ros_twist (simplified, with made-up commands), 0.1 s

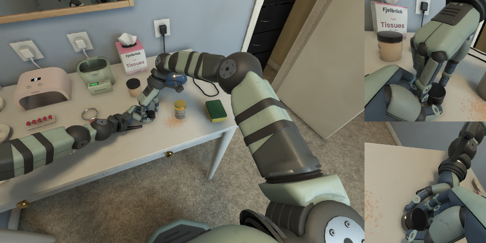R 578 -67 28, 0 0 -100, -28 96 0, 21, tips 13 16 104, 14 62 105, 5 38 53, -8 36 47. L 573 -59 12, -13 -83 -55, -99 13 3, 15, tips 13 -22 104, 12 -62 105, 5 -38 52, -9 -36 47. Camera 124 -27 541, 57 -22 -79, -36 -93 0

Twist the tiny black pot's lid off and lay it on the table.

right_twist: {linear: {x: -0.005, y: 0.000, z: 0.011}, angular: {x: 0.00, y: 0.01, z: -0.92}}
right_gripper: {position: 0.022}
right_thumb: {thumb_x: 0.000, thumb_y: 0.000, thumb_z: 0.000}
right_index: {index_x: -0.011, index_y: 0.004, index_z: 0.000}
right_middle: {middle_x: 0.000, middle_y: 0.000, middle_z: 0.021}
right_ring: {ring_x: 0.000, ring_y: -0.001, ring_z: 0.021}
left_twist: {linear: {x: 0.000, y: 0.000, z: 0.000}, angular: {x: 0.00, y: 0.00, z: 0.00}}
left_gripper: {position: 0.000}
left_thumb: {thumb_x: -0.014, thumb_y: 0.005, thumb_z: 0.008}
left_index: {index_x: 0.000, index_y: 0.000, index_z: 0.000}
left_middle: {middle_x: 0.000, middle_y: 0.000, middle_z: 0.000}
left_ring: {ring_x: 0.000, ring_y: 0.000, ring_z: 0.000}
